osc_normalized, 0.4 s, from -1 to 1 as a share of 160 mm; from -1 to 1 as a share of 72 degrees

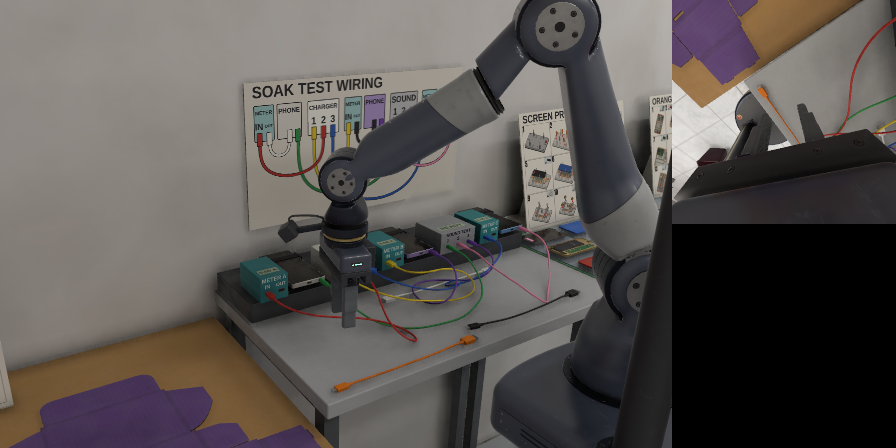R 350 307 112, 1 0 -100, 97 -25 1, 40. Base. Camera -379 798 591, 78 -51 -35, -54 -84 1

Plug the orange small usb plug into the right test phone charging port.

[-0.184, 0.162, -0.174, 0.003, 0.002, 0.157, 0.27, 0.000, 0.000, 0.000]
